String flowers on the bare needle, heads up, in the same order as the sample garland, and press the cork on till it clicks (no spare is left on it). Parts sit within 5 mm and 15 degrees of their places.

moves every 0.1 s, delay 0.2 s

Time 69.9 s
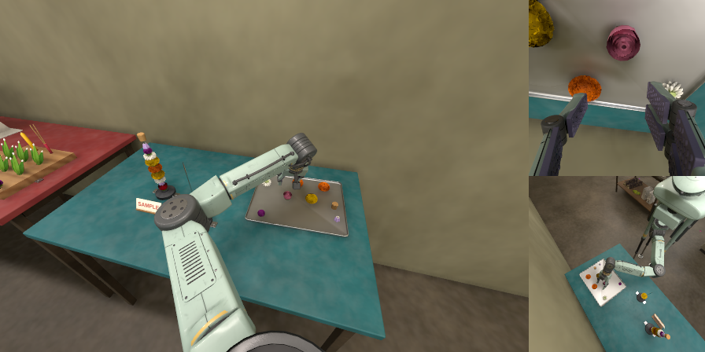C539 R530628407498587549400499497063e460590324 E508539

R513501512
hold
R499500501
hold
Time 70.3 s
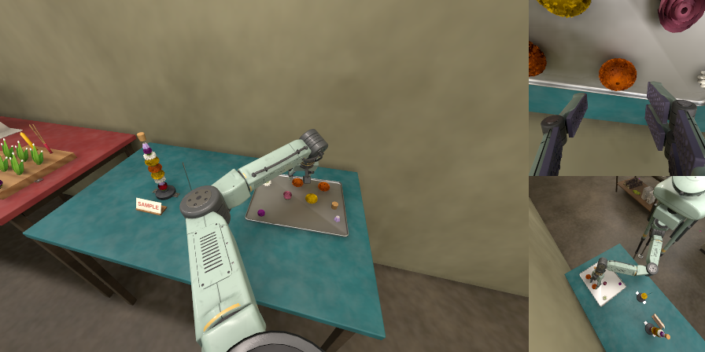C539 R537629413500587549400500499063e467590327 E508539

R500501501
R499510503
R499519506
R500523505
R500519502
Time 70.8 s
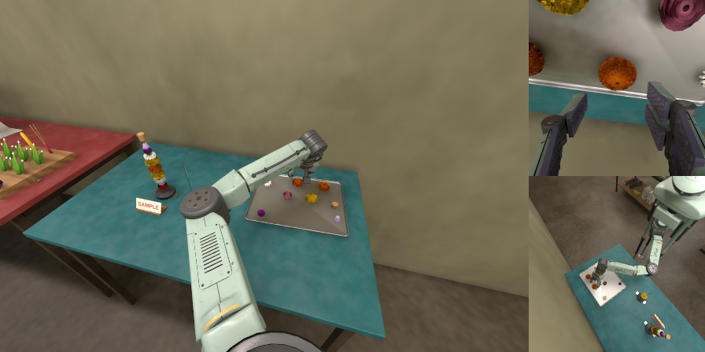C539 R537632414500587550400500499063e468592327 E508539

R500514500
R500509500e499501499
R500505500
hold
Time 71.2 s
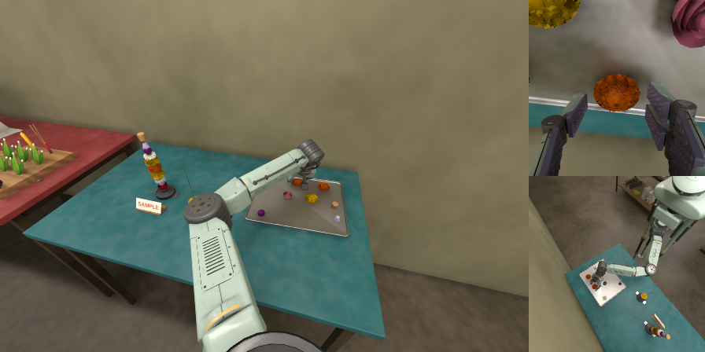C539 R537639415500587550400500499063e468595327 E508539

hold
R500500500500500500478
hold
hold
hold
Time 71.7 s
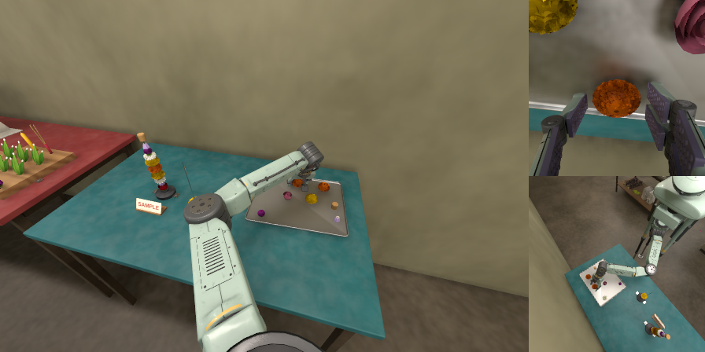C539 R537640415500587550400500499061e468595327 E508539

hold
hold
hold
hold
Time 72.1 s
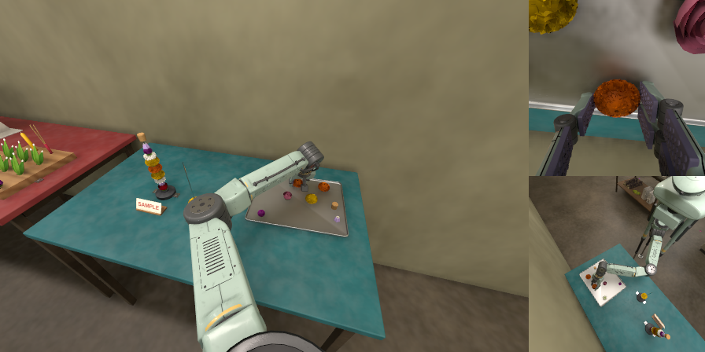C539 R537640415500587550400500499044e468595327 E508539

R500501500
hold
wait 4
R499486499
R496470497
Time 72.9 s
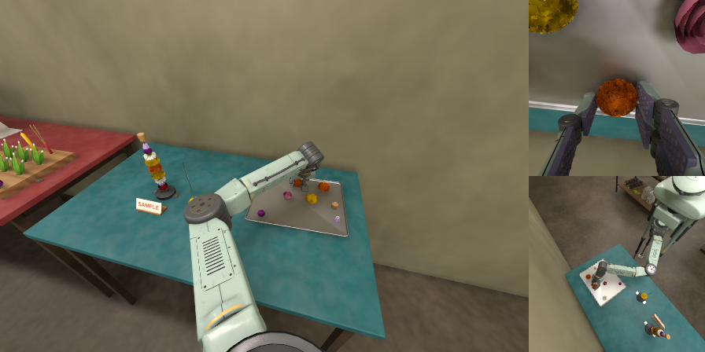C539 R537640415500587550400500499041e468595327 E508539

R486460493500499500500
R475458488500498500500e478479492
R466462483500497500500
R461468480500496500500
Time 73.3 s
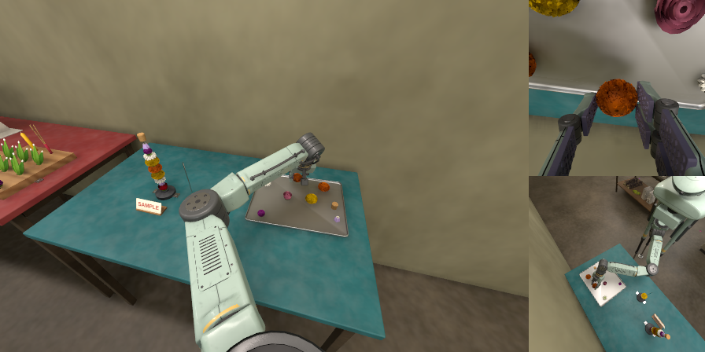C539 R533628413499587550400500498041e463588325 E508539

R458471479500496500500
R459472479499496500500e470488479
R458471478499496501500e471486478
R458471478499496501500e472486477
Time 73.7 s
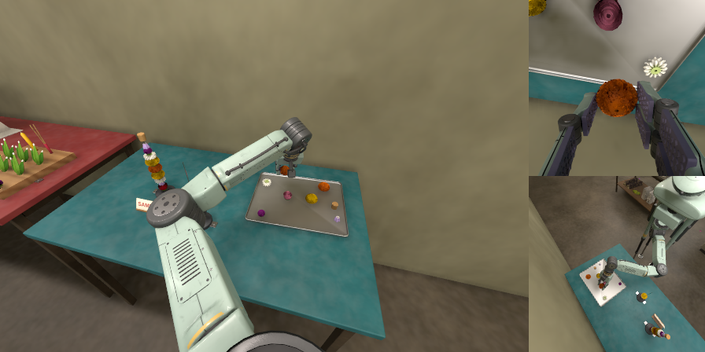C539 R516614404497586550400501493041e449584317 E508539

R457471478499496500500
R458471479500496500500
R459471479500496500500
R458471478499496500500e477488473
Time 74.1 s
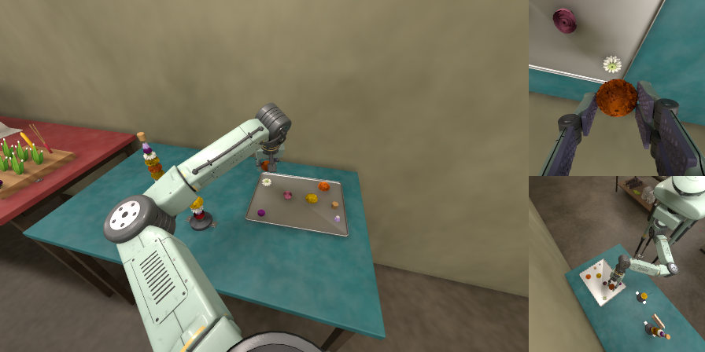C539 R499600394494587550401500487041e438579306 E508539

R459472479499496500500
R458471478500496501500
R458471478500496500500e482481469
R459472479499496500500e483474466
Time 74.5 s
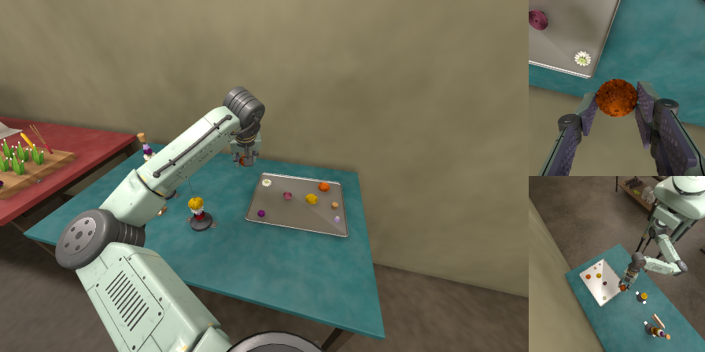C539 R481589385491586549402500481041e429575295 E508539

R459471479499496500500e486481469
R458473478500497500500e488487470
R456478478500497500500e487482461
R457484478500496500500e489483461
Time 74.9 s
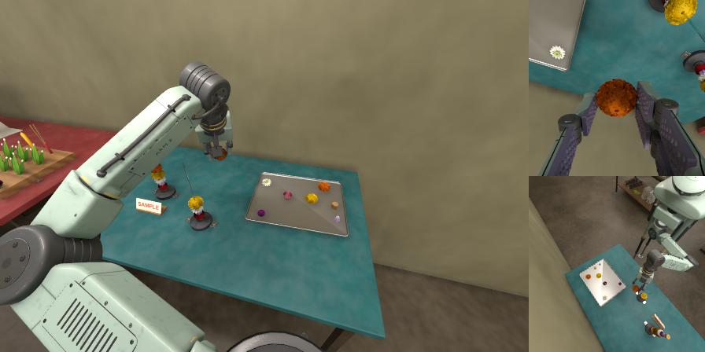C539 R463575375488587549403501476041e422567280 E508539

R464492481500496501500
R474499486
R485502493499499500500
R494501497
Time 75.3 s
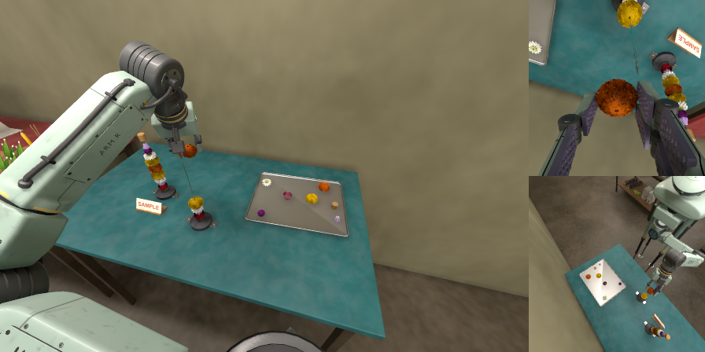C539 R446570366486586548404500471041e418564267 E508539

hold
hold
R501507500
R501513500
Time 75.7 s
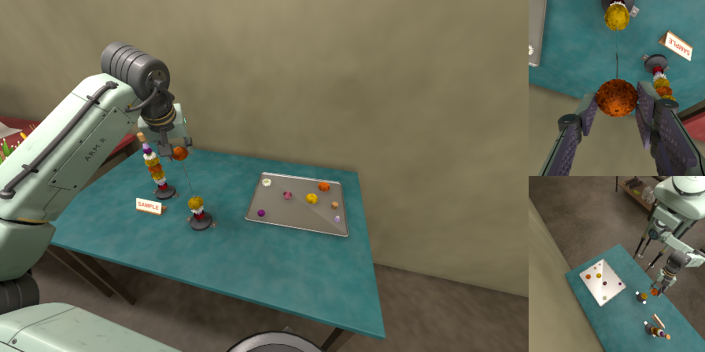C539 R443570364486587548404500471041e418564266 E508539

R500516500
R500517500
R500525500e497513494
R500534500e496516490
